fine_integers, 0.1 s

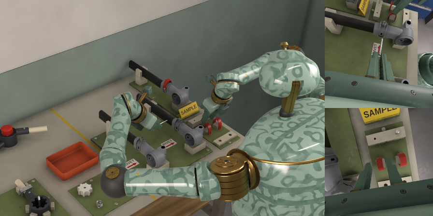R 503 -111 67, 34 0 -94, 0 -100 0, 32. L 541 112 116, 0 -69 -72, -100 0 0, 6. Base. Camera -529 1110 1249, 59 -56 -59, -66 -75 5
50337,-11064,6663,30934,-60,5349,3238,54116,11188,11616,17759,-17655,7136,579,0,0,0

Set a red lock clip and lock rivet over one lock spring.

50364,-11058,6536,30933,-58,5349,3238,54102,11181,11620,17756,-17666,7131,0,16,10,0
